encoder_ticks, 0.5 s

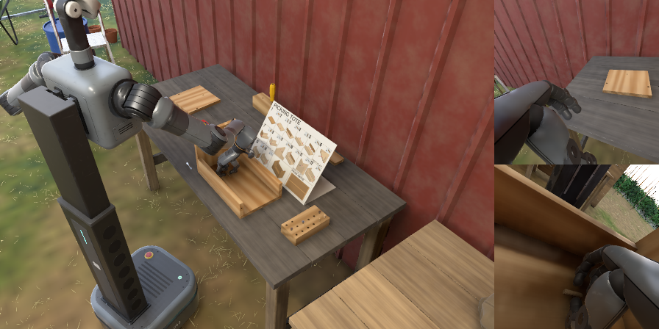R joints 34 31 -51 57 85 -83 -122, 461 -213 799, 0 0 -100, -75 66 0, 7, tips 17 30 108, 25 63 109, 6 44 75, -13 40 67. L joints -33 46 27 109 71 -47 14, 409 548 1031, 24 -38 -90, -90 -43 -6, 64, tips 17 -6 123, 27 -87 125, 6 -87 124, -16 -87 121. Torso joints 838. Base. Camera -566 -1130 2048, 60 46 -66, 60 -80 -1
2435,2395,1469,2696,3015,1099,664,7,17,30,108,25,63,109,6,44,75,-13,40,67,1677,2573,2357,3287,2852,1516,2210,64,17,-6,123,27,-87,125,6,-87,124,-16,-87,121,838,0,0,2048

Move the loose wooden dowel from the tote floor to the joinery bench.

2435,2395,1468,2696,3015,1100,664,0,17,36,108,25,57,109,6,44,74,-13,40,67,1677,2573,2357,3286,2852,1516,2210,64,17,-6,123,27,-86,125,6,-87,124,-16,-87,121,838,0,0,2048
